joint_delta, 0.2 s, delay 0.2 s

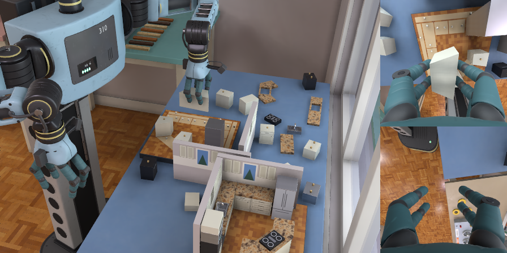R joints 87 96 -75 133 98 -98 28, 327 -350 227, 0 0 -100, 99 16 0, 56, tips 19 -36 131, 19 36 131, -19 36 131, -19 -36 131. L joints 86 71 -88 139 -93 91 -11, 330 218 161, 0 1 -100, 20 -98 -1, 37, tips 19 26 130, 19 -27 131, -19 -27 131, -19 26 131. Torso joints 703. Base. Camera 950 -786 894, -44 68 -59, 84 54 0

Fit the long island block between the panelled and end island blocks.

R500501500501501500500501t500500500i500500500m500500500r500499500 L480249484504464505484485t500481493i500531487m500530488r500471488
